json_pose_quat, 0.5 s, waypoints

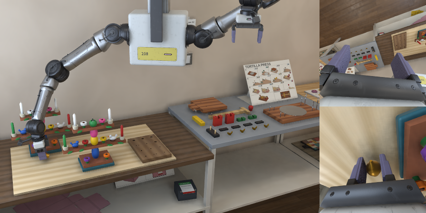R 322 -595 43, -4 10 -99, -94 -35 0, 32. L 405 414 719, 0 0 -100, 0 -100 0, 94. Base. Camera 1925 229 1037, -92 -11 -39, -12 99 0
{"right": {"position": [0.322, -0.595, 0.043], "rotation": [0.030, -0.820, 0.569, 0.042], "gripper": 0.032}, "left": {"position": [0.405, 0.414, 0.719], "rotation": [0.000, -1.000, 0.000, 0.000], "gripper": 0.094}, "base": [0.000, 0.000, 0.000]}

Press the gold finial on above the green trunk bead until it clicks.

{"right": {"position": [0.297, -0.526, 0.132], "rotation": [-0.059, -0.908, 0.395, -0.127], "gripper": 0.022}}
